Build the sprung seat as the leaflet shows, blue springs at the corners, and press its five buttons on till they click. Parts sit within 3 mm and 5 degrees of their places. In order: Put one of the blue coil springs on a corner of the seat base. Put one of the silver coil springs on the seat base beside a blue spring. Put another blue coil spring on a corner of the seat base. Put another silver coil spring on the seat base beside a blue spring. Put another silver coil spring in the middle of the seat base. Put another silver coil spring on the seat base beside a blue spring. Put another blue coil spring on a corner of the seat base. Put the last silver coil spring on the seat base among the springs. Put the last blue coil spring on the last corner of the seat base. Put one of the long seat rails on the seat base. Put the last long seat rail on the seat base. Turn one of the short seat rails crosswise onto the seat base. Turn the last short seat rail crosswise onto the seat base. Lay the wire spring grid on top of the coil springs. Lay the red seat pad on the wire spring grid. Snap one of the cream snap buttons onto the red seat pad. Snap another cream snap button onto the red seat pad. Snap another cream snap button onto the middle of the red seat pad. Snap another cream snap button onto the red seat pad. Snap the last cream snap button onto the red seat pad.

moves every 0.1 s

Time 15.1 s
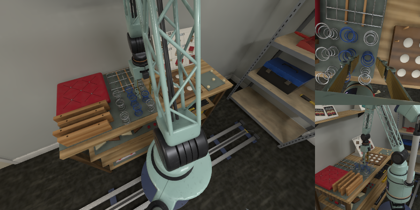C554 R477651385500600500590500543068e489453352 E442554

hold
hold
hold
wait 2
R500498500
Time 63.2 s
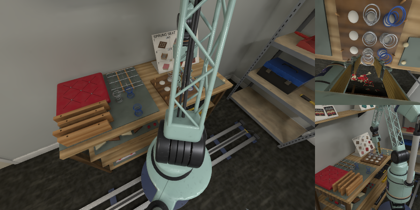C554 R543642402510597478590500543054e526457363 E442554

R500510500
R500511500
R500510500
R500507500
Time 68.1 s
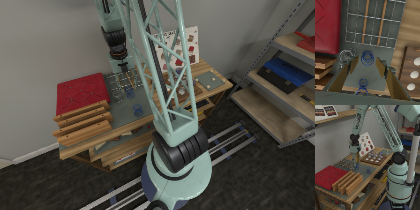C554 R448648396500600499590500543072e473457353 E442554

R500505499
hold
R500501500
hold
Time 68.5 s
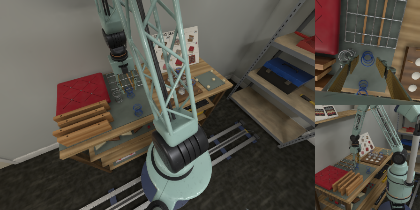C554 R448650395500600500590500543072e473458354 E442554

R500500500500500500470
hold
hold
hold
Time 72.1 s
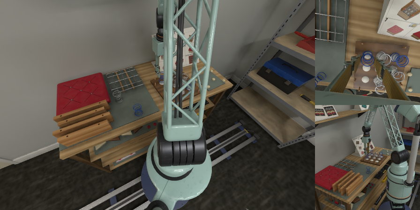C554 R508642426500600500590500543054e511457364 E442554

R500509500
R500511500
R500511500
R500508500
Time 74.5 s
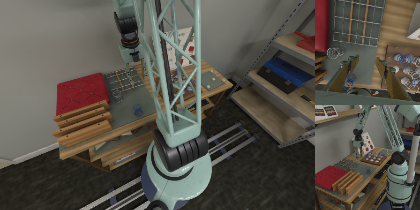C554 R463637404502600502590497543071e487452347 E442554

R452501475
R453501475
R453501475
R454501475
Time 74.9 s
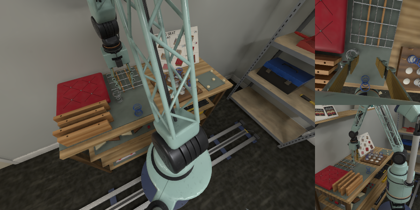C554 R443638393502600502590497543071e476452342 E442554

R457503478
R463504481
R474507487
R485508492
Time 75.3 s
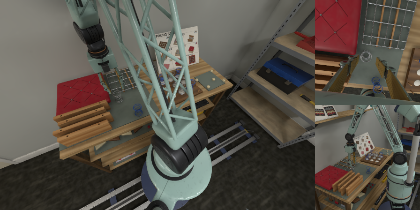C554 R429640386502600502590497543071e467453339 E442554

R494507497
R499504499
hold
hold
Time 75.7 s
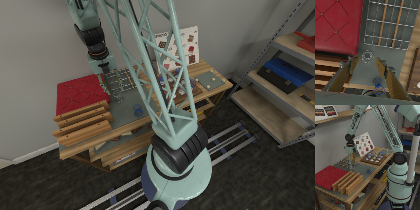C554 R428641386500600500590499543071e466454340 E442554

hold
R500502501
R500505500
R500510500
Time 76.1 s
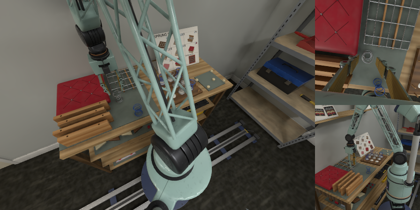C554 R428643386500600500590500543071e465455341 E442554

R500514500
R500517500
R499516500
R500511500
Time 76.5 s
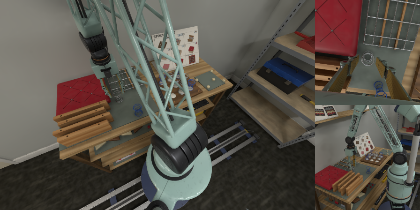C554 R428649386500600500590500543071e461458346 E442554

R500506500
R500502500
hold
hold
R501500500500500500470
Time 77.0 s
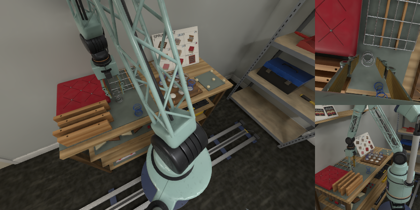C554 R428650386500600500590500543071e460459347 E442554

hold
R500500500
hold
hold
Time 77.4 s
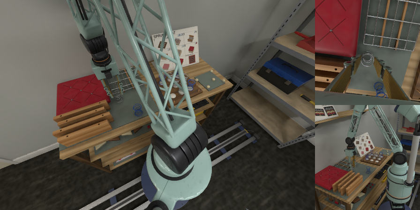C554 R428650386500600500590500543054e461459347 E442554

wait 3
R501497500
R502495500
R509490502
R518487505
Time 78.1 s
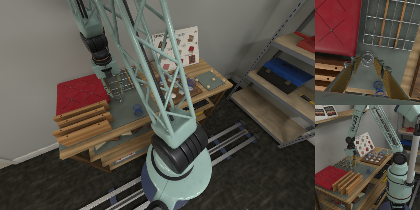C554 R430648386500600501590500543054e463457346 E442554

R531487508
R541490512
R548492514
R551494514
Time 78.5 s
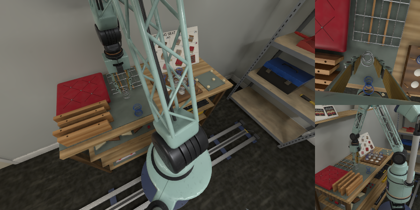C554 R446643391498600500590502543054e476453346 E442554

R551495513
R551496514
R551495514
R551495514
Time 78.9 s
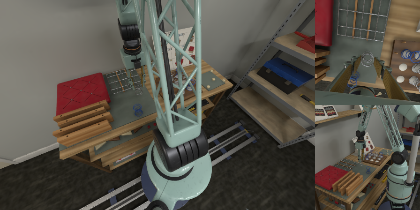C554 R468641396497600500590503543054e489451347 E442554

R551495514
R552495514
R552495514500500497500
R552495514
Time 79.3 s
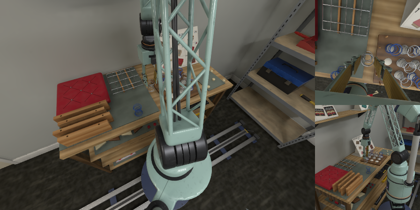C554 R487639401497600500590503543054e502450348 E442554

R551495514
R550496513
R544499512
R535503510
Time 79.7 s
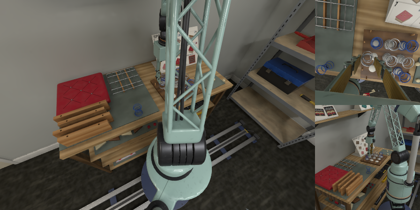C554 R511638407497600500590503543054e514450350 E442554

R523508507
R512510504
R504508502
R500504500
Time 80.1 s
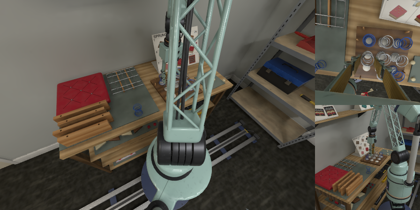C554 R517641409499600500590501543054e516452354 E442554

hold
hold
hold
R500501501
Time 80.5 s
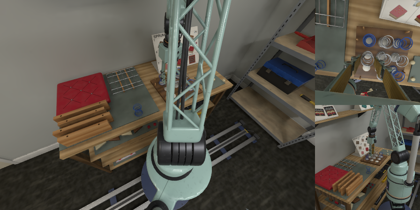C554 R517641409500600500590500543054e516452354 E442554

R500503500
R500507500
R500510500
R500511500
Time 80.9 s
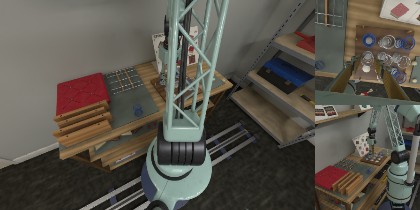C554 R517645409500600500590500543054e516454357 E442554

R500510500
R500507500
R500504500500500500510
R500501500500500500508
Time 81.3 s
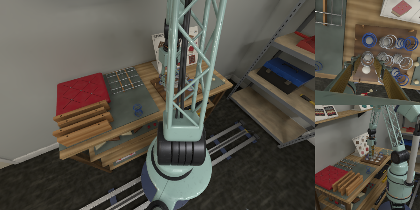C554 R517647409500600500590500543054e516455360 E442554

hold
hold
hold
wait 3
R500498500
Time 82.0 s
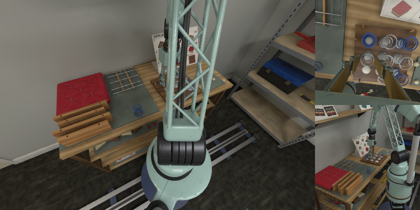C554 R517647409500600500590500543062e516455360 E442554

R500493499
R497485496
R493479492499500500509
R483480483498500499500
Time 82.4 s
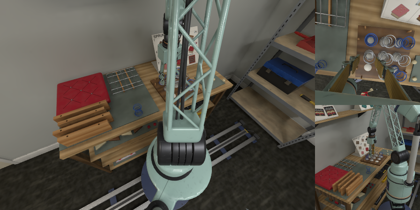C554 R515640407500600499590500543069e515452354 E442554

R474486474496500498500
R466493466495500498500
R462497462495500498500
R460500459494500498500
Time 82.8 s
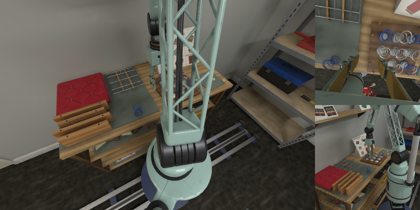C554 R502637394504600495590499543071e506448345 E442554

R460501459493500499500
R460501459493500500500
R460501459493500500500
R460501459493500500500
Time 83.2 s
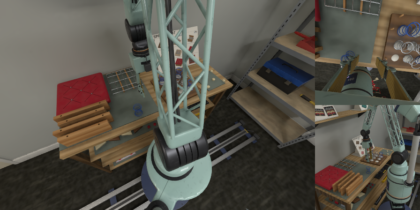C554 R483638375509599488590497543071e495447339 E442554

R460502460493500500500
R463503462493500501500
R468505467493500501500
R478507477494501502500
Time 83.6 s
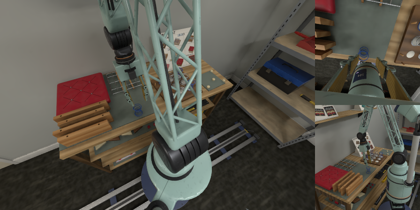C554 R468639360513597482590496544071e483448336 E442554

R487508486
R495506494
R498504498
hold
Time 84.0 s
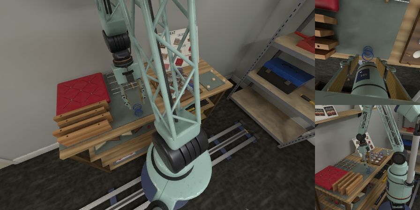C554 R466641358511597479590499543071e480449338 E442554

hold
R500500500499500500500
hold
hold
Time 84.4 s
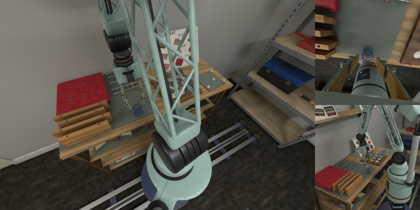C554 R466642358511597478590500543071e480450339 E442554

R500502499
R500504500
R500509500
R500514499
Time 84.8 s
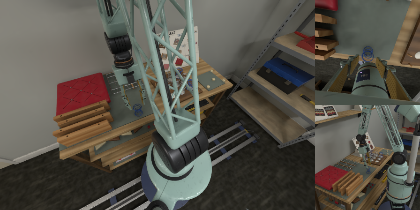C554 R466644358511597478590500543071e479451341 E442554

R499518499
R499516500
R500511500
R500505500
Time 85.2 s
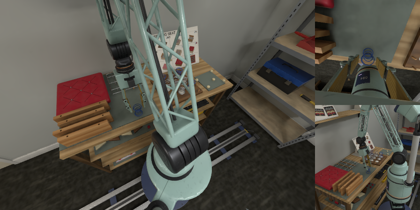C554 R466650357511597478590500543071e474455348 E442554

R500501500
hold
hold
R500500500500500500470
hold
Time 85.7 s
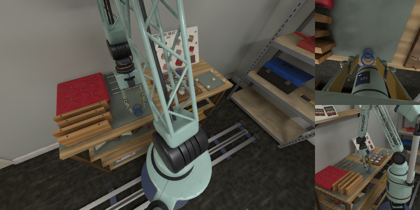C554 R466650358511597478590500543071e474455348 E442554

hold
hold
hold
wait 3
R500498500
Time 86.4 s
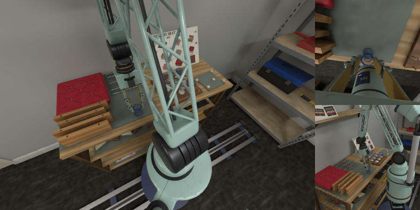C554 R466650358511597478590500543054e474455348 E442554

R502494501
R508488504
R516483509
R527483517
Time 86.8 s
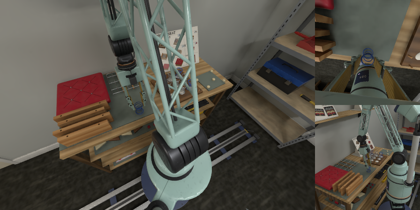C554 R468647359510597478590500543054e480452345 E442554

R537486523
R545489526
R548490527
R548491528
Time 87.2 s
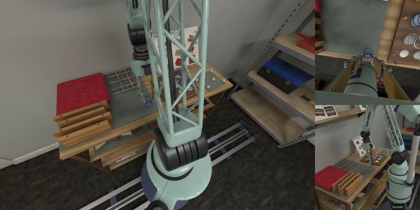C554 R487640370507597477591504542054e495449345 E442554

R548491529
R549492529
R549492529
R548492528
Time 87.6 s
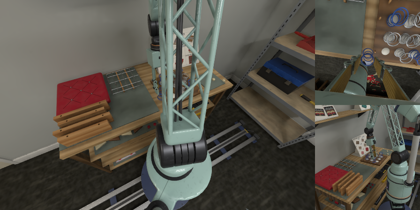C554 R505637380507597477591503542054e508449348 E442554

R545494526
R538500523
R529507518501499497500
R517514510
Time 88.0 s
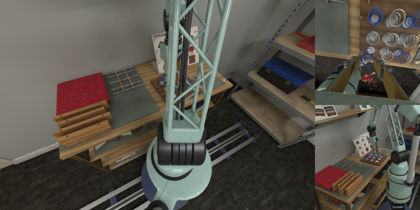C554 R523636391508597477591503542054e516451352 E442554

R508517504
R501513502
R499506500
R500502500
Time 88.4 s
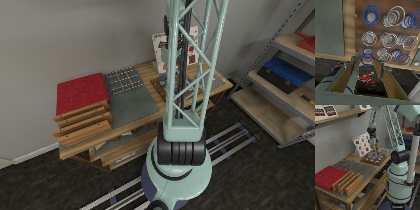C554 R526641393510597478590500543054e516454358 E442554

hold
R500500500
hold
hold
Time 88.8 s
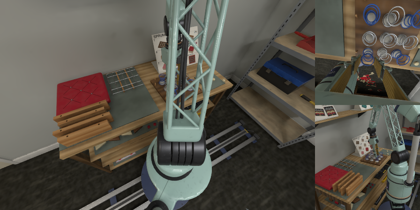C554 R526641393510597478590500543054e516454358 E442554

R500501500
R500503500
R500506500
R500509500
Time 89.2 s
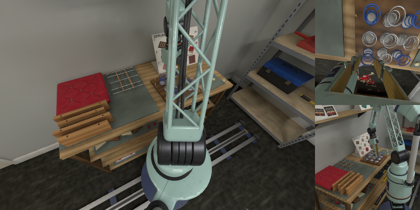C554 R526643393510597478590500543054e516455359 E442554

R500511500
R500511500
R500507500
R500503500501500500510
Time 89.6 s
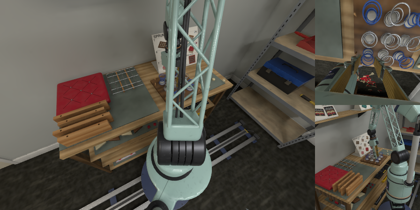C554 R526647392510597478590500543054e516457363 E442554

R500501500501500500509
hold
hold
hold
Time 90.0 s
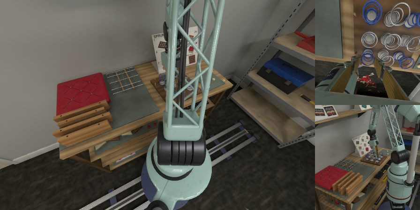C554 R526647393510597478590500543054e516457363 E442554

hold
hold
hold
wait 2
R500497500
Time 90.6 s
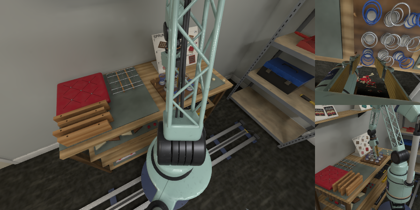C554 R526647393510597479590500543063e516457363 E442554

R500493500
R496485499500499500500
R490479497500497500471
R478479493500493500500
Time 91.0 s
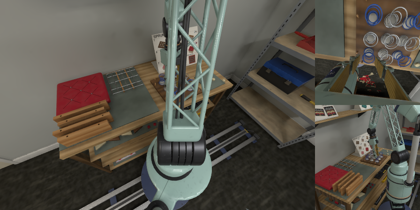C554 R524642392510597479590500545063e515454357 E442554

R467484490501489501500
R456491487501487501500
R451496484501485502500
R448500484501484503500
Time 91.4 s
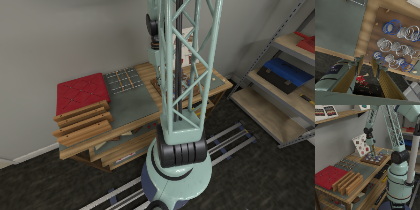C554 R510637388514598483581498558034e504449347 E442554

R447499484501484504500
R447499483501484504500
R447499484500484505500
R447499483500484505500
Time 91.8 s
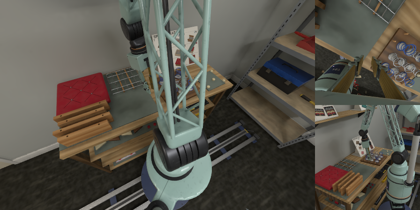C554 R485636381516598491562497578034e491448340 E442554

R447499484500484506500
R447499483499484506500
R448499483499484506500
R447500483499484505500
